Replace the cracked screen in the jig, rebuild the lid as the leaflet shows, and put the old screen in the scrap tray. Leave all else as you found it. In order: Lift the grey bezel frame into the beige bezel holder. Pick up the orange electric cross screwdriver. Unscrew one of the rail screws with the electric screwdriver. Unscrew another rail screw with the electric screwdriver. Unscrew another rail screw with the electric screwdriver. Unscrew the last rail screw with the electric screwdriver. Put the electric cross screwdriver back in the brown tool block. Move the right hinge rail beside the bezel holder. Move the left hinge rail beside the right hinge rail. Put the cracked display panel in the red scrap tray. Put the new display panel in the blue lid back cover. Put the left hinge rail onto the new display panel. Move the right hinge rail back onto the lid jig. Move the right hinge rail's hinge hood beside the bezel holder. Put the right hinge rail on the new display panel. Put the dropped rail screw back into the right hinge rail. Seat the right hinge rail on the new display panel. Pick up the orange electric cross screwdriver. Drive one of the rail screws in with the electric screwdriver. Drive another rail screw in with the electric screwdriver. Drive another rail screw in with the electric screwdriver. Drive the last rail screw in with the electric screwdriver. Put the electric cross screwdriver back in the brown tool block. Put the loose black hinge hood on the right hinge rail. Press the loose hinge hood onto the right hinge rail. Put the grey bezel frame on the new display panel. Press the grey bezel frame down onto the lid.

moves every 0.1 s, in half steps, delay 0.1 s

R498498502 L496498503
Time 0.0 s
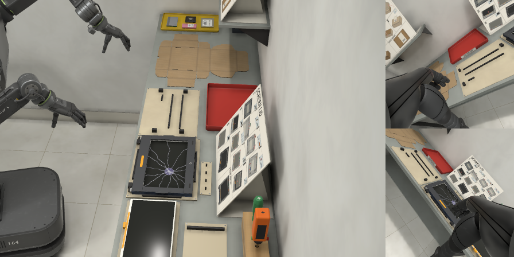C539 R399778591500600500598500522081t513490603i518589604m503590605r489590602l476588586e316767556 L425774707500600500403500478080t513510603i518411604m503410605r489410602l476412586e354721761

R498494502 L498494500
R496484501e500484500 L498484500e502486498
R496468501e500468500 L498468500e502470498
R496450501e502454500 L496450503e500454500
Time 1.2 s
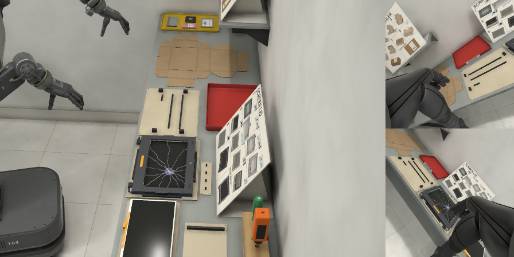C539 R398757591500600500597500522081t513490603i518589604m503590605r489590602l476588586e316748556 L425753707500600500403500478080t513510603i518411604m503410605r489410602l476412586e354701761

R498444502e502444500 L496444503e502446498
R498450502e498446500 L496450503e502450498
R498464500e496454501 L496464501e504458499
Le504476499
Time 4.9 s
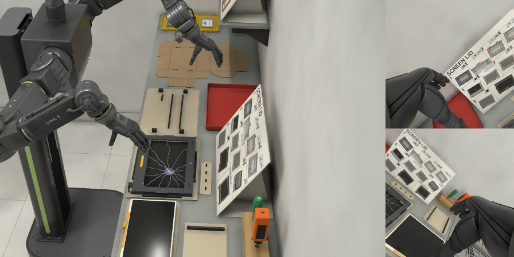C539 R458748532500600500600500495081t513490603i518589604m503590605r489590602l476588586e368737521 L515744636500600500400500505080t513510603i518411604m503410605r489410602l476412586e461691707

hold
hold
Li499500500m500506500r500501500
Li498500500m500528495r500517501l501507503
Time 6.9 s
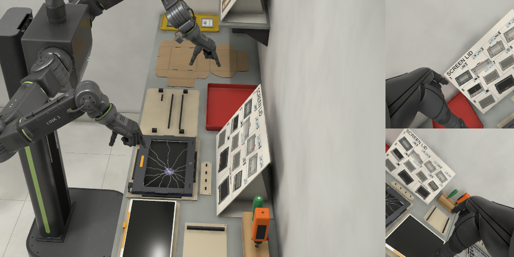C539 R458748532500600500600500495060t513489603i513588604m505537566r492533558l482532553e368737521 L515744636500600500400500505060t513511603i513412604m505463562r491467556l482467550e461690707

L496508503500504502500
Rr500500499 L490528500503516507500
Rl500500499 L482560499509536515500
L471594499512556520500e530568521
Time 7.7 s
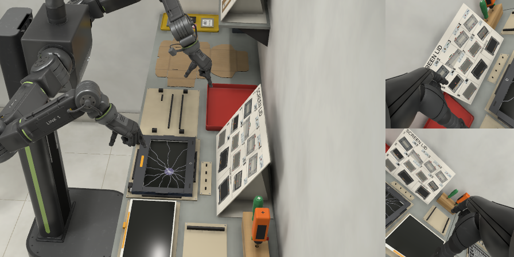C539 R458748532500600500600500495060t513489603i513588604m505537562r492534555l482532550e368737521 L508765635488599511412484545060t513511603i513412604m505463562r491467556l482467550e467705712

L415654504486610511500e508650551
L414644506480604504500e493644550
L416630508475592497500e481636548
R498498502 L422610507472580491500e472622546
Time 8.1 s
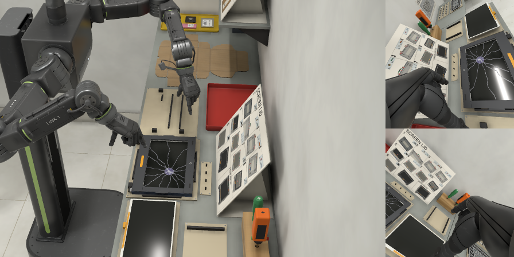C539 R458748532500600500600500495060t513489603i513588604m505537562r492534555l482532550e368738521 L495791636488598515458481589060t513511603i513412604m505463562r491467556l482467550e469730720

L434588506473564489500e470602536
L448564506478548490500e473576528
L464542505486530492500e481550516
L480520504491516496500
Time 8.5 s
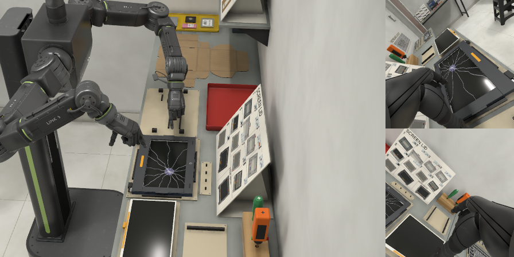C539 R458748532500600500600500495060t513489603i513588604m505537562r492534555l482532550e368737521 L483808636499600502500498600060t513511603i513412604m505463562r491467556l482467550e464750728

hold
L496500503
hold
hold
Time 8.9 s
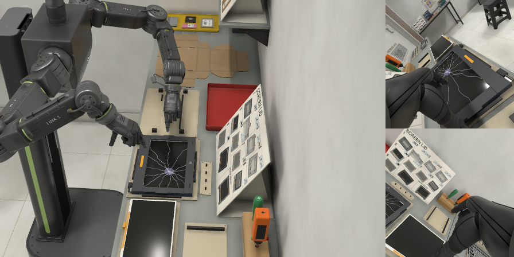C539 R458748532500600500600500495060t513489603i513588604m505537562r492534555l482532550e368737521 L482810636500600500504500600060t513511603i513412604m505463562r491467556l482467550e463751729

hold
hold
L496498503
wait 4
R498502502
R500508502502498500500
R503516504502494502500e504512499
R505526505504492501500e508520500
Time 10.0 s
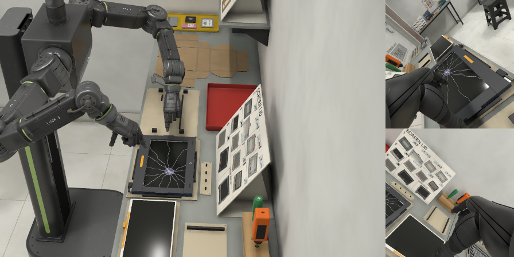C539 R458749532500600501600500496060t513489603i513588604m505537562r492534555l482532550e368738521 L482810636500600500504500600060t513511603i513412604m505463562r491467556l482467550e463751729

R508536509507490503500e508528500
R510546512509486502500e511532502
R516554519509484502500e513536502
R519562527510480500500e515538503
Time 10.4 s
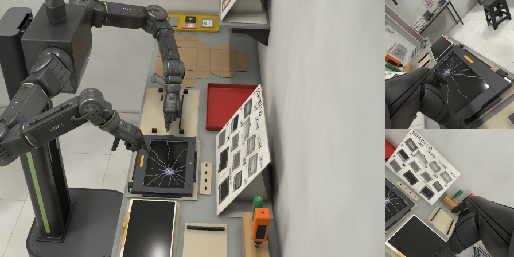C539 R459755533498600504600502501060t513489603i513588604m505537562r492534555l482532550e370741521 L482810636500600500504500600060t513511603i513412604m505463562r491467556l482467550e463751729

R525568534510476500500e523546504
R529574543512472500500e527550505
R532578553512468500500e536554507
R537580566512466498500e540554509
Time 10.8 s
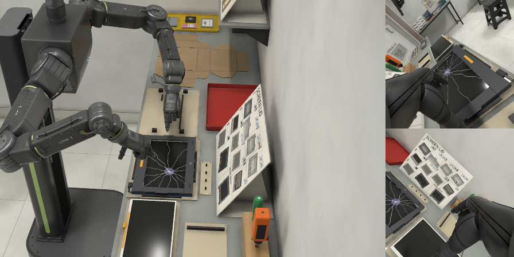C539 R464768539496599511599502517060t513489603i513588604m505537562r492534555l482532550e375751522 L481810636500600500504500600060t513511603i513412604m505463562r491467556l482467550e463751729

R539580578511462496500e547552510
R541580590509458494500e555550510
R541576598509456494500e561548513
R540572606507454493500e566544514
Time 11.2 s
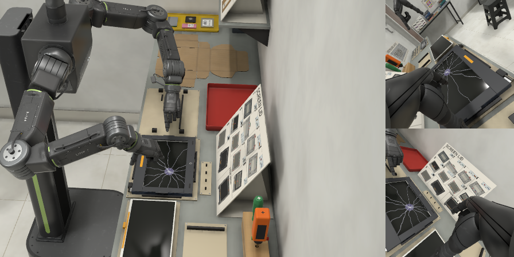C539 R470780550494599515593500536060t513489603i513588604m505537562r492534555l482532550e381757523 L482810636500600500504500600060t513511603i513412604m505463562r491467556l482467550e463751729

R538566613504452491500
R532562616502450489500e572530515
R527556613500450490500e574522516
R520550608498450490500e574514514
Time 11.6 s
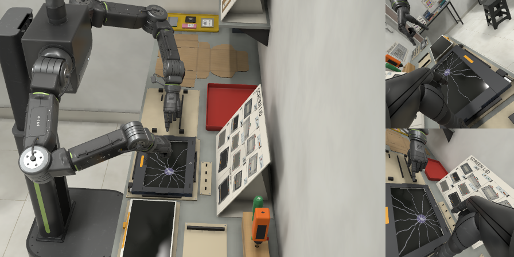C539 R477794571493599516577495563060t513489603i513588604m505537562r492534555l482532550e396764526 L482810636500600500504500600060t513511603i513412604m505463562r491467556l482467550e463751729

R515546601494452489500e572508515
R509544592492454489500e568502514
R505540580492458489500e563496512
R501536569492462491500e557490512
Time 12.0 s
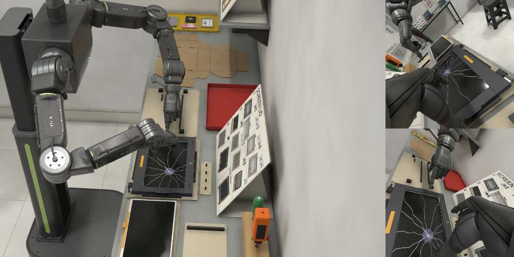C539 R480801586494599511559494581060t513489603i513588604m505537562r492534555l482532550e405765528 L482810636500600500504500600060t513511603i513412604m505463562r491467556l482467550e463751729

R498532555490466492500e551488509
R496528543490470492500e544486508
R496522535491474494500e538488507
R497518525493480495500e530490507
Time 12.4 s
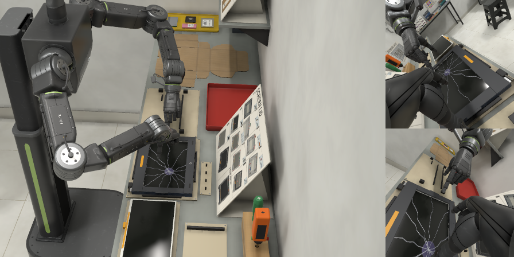C539 R481807596497600504540497591060t513489603i513588604m505537562r492534555l482532550e414763529 L482810636500600500504500600060t513511603i513412604m505463562r491467556l482467550e463751729

R497512519495484497500e523492506
R496508511495490497500e515494503
R497504507
hold
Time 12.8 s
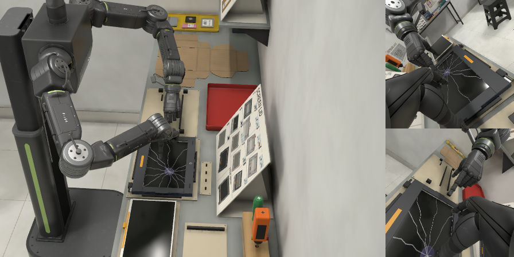C539 R480810599500600501530500595060t513489603i513588604m505537562r492534555l482532550e418762530 L482810636500600500504500600060t513511603i513412604m505463562r491467556l482467550e463751729

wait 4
R496498503
hold
R496496503
hold
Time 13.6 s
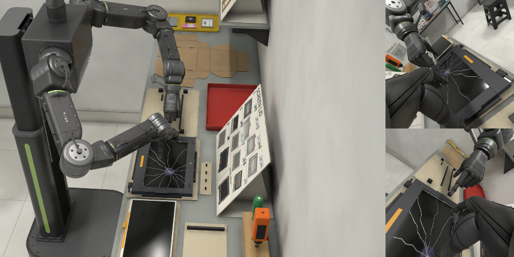C539 R480810599500600500530500595060t513489603i513588604m505537562r492534555l482532550e418761530 L482810636500600500504500600060t513511603i513412604m505463562r491467556l482467550e463751729

hold
hold
R498520500t500502501i500498501 L496520503t500498501i500502501
R498542500t500507501i500493500 L496542503t500493501i500507500
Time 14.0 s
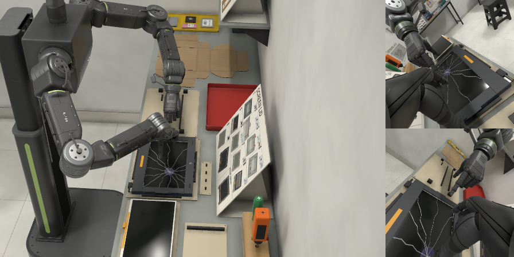C539 R480810599500600500530500595060t513489603i513588604m505537562r492534555l482532550e418761530 L482810636500600500504500600060t513511603i513412604m505463562r491467556l482467550e463751729

R496556501t500510499i500488494 L498556502t500490499i500512494
R496552503t500512494i500488489 L500552502t500488494i500512490
R496534503i500489487 L498534502i500511487
R498516502i500490492 Li500510491
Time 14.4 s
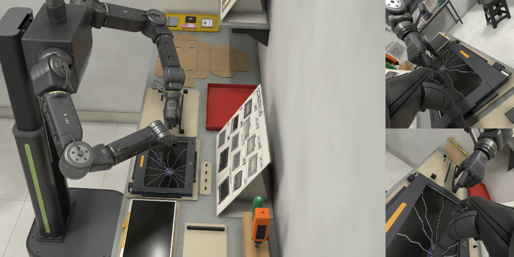C539 R480819599500600500530500595040t513503602i513573597m505537562r492534555l482532550e417764531 L482819636500600500504500600040t513497602i513427598m505463562r491467556l482467550e462755728

Ri501491496 L496504501i501509496
Rt499496491i501497499 L498500500t499504491i500503499
Rt499500488i501498500 Lt499500488i500503500
Rt500508491i500499500 Lt500492491i500501500
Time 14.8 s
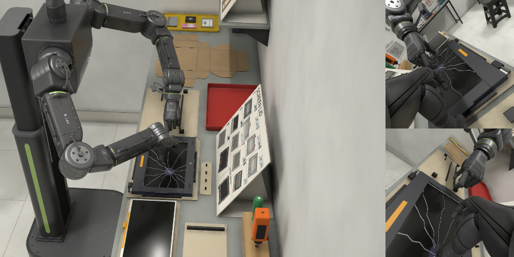C539 R480820599500600500530500595032t513505598i514564591m505537562r492534555l482532550e417765532 L481820636500600500504500600032t513495598i513436591m505463562r491467556l482467550e462756727

Rt500509495i499500500 Lt500491495i500501500
Rt500506501i501492498m500500499r500500499l500501499 Lt500494501i501507498m500500499r500499499l500500499
Rt500512499i502485494m500500497r500500498l501500498 Lt501487499i503515494m500500497r500500498l500500498
R498502502t500502498i500501500m500500501r499500500l501500500 L498502500t500498498i500499500m500500501r501500500l500500501
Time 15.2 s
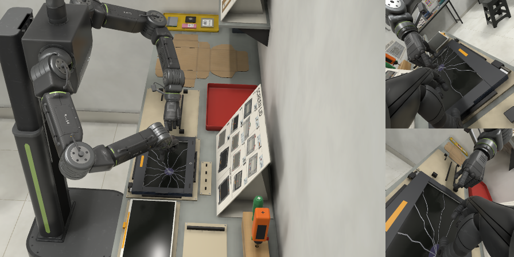C539 R480820599500600500530500595022t513514593i514560591m505537562r492534555l482533550e417765532 L481820636500600500504500600021t513486593i514441590m505463562r491466555l482467549e462756727

R498520502t500505496i500499500m500499500r499500500l500500499 L498516500t500495496i500501500m500501500r500500499l501500500
R497540505t500497499i498509503m500500502r500500501l500500501 L496534501t500504498i498491503m500500502r500500501l500500501
R497558507 L496548501t500503500
R497564507 L496554501
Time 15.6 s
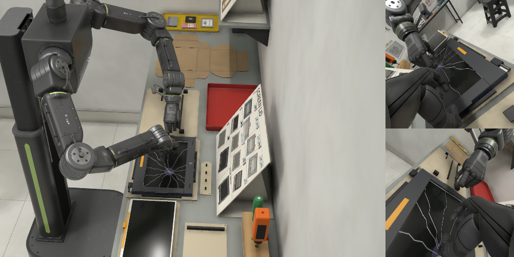C539 R480824600500600500530500595017t513518590i514559591m505536562r491534555l482533549e417766533 L481824636500600500504500600017t513482590i514441591m505464562r492466555l482467549e461758727

R497558507 L498550500e497520484
R499544504 L498540502
R498526502 L498524502
hold
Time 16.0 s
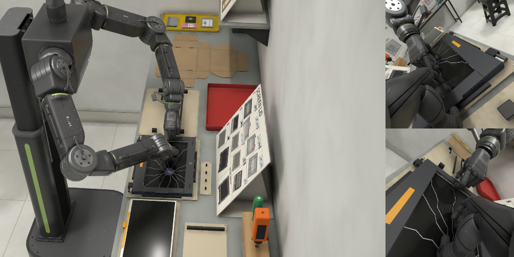C539 R480833601500600500530500595020t513517590i514562591m505537562r492534555l482533550e417771536 L481832636500600500504500600021t513484591i514438591m505463562r492466555l482467550e460762725

hold
Rt501499501 Lt500497500i500502500
Ri500501502 Lt501495500i501505500
Rt501498501
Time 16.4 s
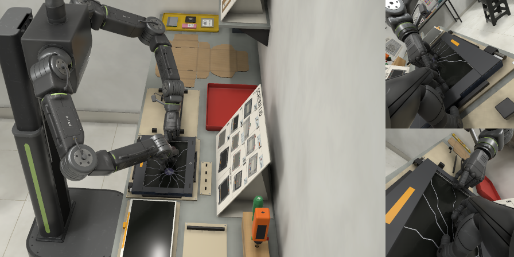C539 R480833601500600500530500595020t513517590i514562590m505537562r492534555l482533550e418771536 L481833636500600500504500600019t513483591i514439591m505463562r492466555l482467550e460762724

Li501505501
Ri500501503 Lt500498500i500499500
Ri499501503 L498498500t500498500i500499500
Rt501499502 Lt500501499i500503499
R496510499i499502504 Lt500498498i501507498m500500498r500500499l501500499
Rt501499502 Lt500494497i501510496m500500497r500500497l501500498
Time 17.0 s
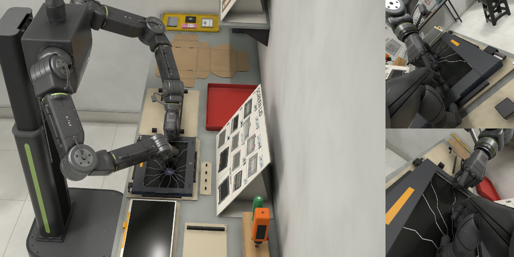C539 R480833601500600500530500595021t513516590i514561590m505537562r492534555l482533550e418771536 L481833636500600500504500600014t514479590i514442592m505463562r492466555l482467550e460762724

Ri499503504
Lt501493498i502509496m500500497l501500498
Ri499504503 Li502509497r500500498l500500498
Lm500500497r500500498
Li501509497r500500498l500500498
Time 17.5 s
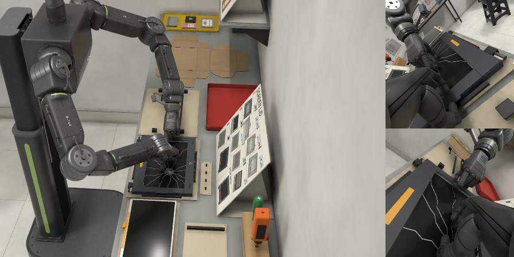C539 R480833601501600500530499595020t513516591i514561591m505537562r492534555l482533550e418771536 L481833636500600500504500600012t514478589i515443591m505463558r492467552l483467547e460762724

Ri499505503 Lm500500497r500500498
hold
Lm500500498r500499498l500499498
L500498500
Ri499505503 L500494500m500499498
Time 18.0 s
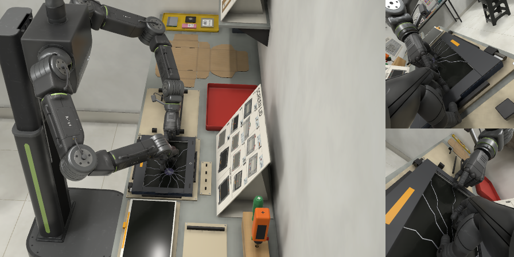C539 R480833601501600500530499595020t513516591i514562591m505537562r492534555l482533550e417771536 L481832636500600500504500600011t514477590i514443592m505463554r492466549l482466544e460762724

Rt502498501i499506503 L500490500
L500488500r500499499l500499499
L500486502t500497499i501506498
Ri498506504 L498490502t500498499i501504498m500501502r499499500l500500501
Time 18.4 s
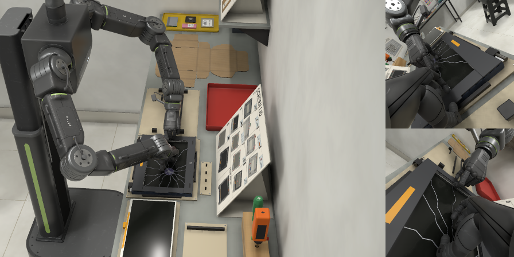C539 R480833601500600500530499595020t514516590i514562591m505537562r492534555l482533550e417771536 L481831636500600500504500600012t515478590i515444592m505462553r492465548l482465543e461761725

hold
Rt501498502 Lm500501503r500500502l500501502
Li500505498
Lm500500502r500500502
Ri499507503 Ll501500501
Ri498507503
